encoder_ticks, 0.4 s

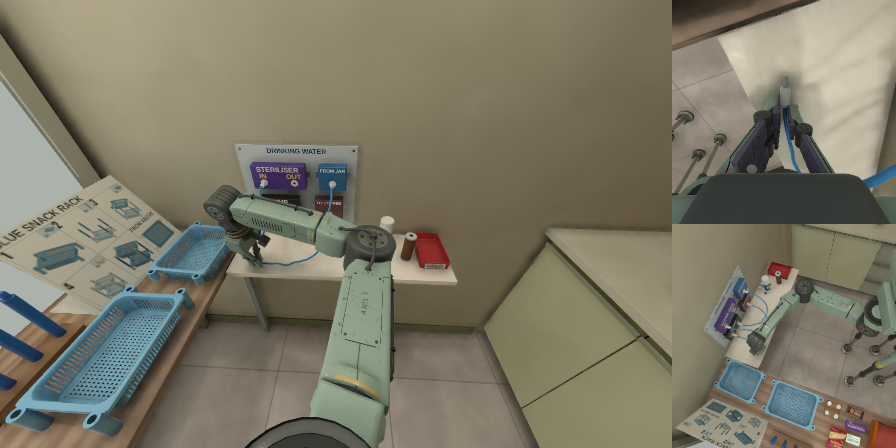R joints 35 87 -84 93 77 -96 3, 799 78 26, 15 -11 -98, 79 -59 19, 9. Torso joints 531. Base. Head -16 38. Camera 239 -24 569, 76 -22 -62, -28 -96 0
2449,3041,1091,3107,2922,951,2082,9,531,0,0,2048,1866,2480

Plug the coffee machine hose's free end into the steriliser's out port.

2506,3058,1119,3260,2925,935,2245,0,531,0,0,2048,1866,2480
